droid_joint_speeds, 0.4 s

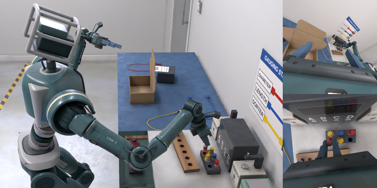R joints 55 43 -32 82 -133 95 25, 599 -377 97, 39 -7 -92, -16 -99 1, 16. L joints 25 40 30 126 -89 83 15, 426 287 325, 71 -68 -19, -57 -71 42, 110. Torso joints 364. Base. Camera -139 -1263 1003, 36 78 -51, 91 -41 2

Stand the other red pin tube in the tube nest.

[-0.14, -0.01, -0.03, -0.04, -0.04, -0.18, 0.01, 1.00, 0.00, 0.00, 0.00, 0.00, 0.00, 0.00, 0.00, 0.00, 0.000, 0.000, 0.000, 0.000]
